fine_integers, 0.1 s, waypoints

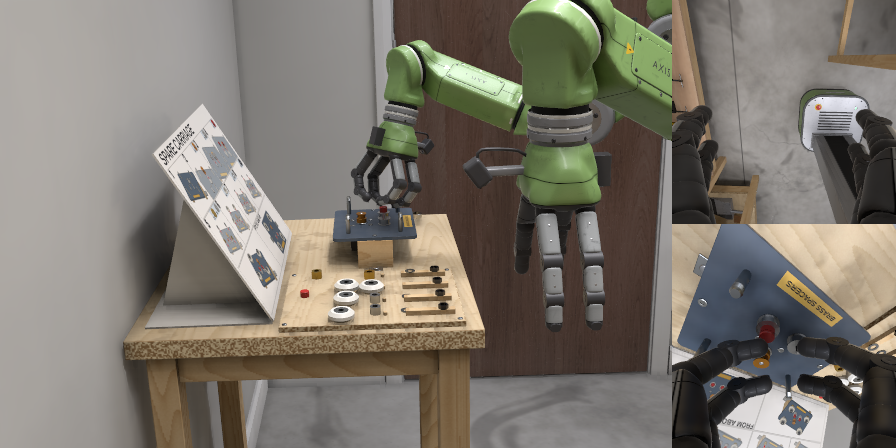R 536 -300 908, 27 21 -94, -62 78 0, 23, tips 18 -20 133, 18 19 131, -18 19 131, -18 -19 130. L 386 363 1009, 0 0 -100, 0 -100 0, 126, tips 18 74 147, 18 -74 147, -18 -74 147, -18 74 147. Base. Camera 584 1164 1336, 2 -95 -30, -100 -1 -5
53600,-29960,90760,-9304,26520,1620,2309,1767,-2031,13306,1842,1878,13063,-1842,1923,13052,-1842,-1869,13047,38551,36333,100920,-31405,10,18,12610,1842,7399,14658,1842,-7408,14654,-1842,-7408,14653,-1842,7406,14654,0,0,0

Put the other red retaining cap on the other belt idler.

53687,-29954,90905,-9239,26511,1701,2004,1801,-1716,13037,1842,1954,13066,-1842,1723,13052,-1842,-1769,13047,38541,36356,100914,-31406,10,2,12610,1842,7399,14658,1842,-7408,14654,-1842,-7408,14653,-1842,7406,14654,6,-43,8
